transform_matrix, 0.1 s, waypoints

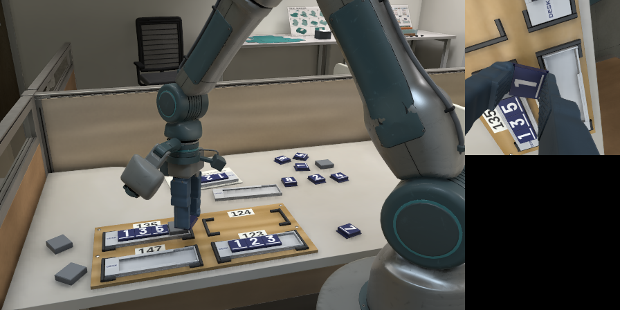R 414 253 73, -8 7 -99, -73 68 11, 35. Base. Camera -323 473 532, 84 -38 -38, -41 -91 0
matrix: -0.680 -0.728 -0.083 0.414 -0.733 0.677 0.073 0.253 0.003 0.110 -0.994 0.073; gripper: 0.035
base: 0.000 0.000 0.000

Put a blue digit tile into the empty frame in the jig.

matrix: -0.281 -0.955 -0.098 0.371 -0.960 0.280 0.025 0.264 0.004 0.101 -0.995 0.059; gripper: 0.027
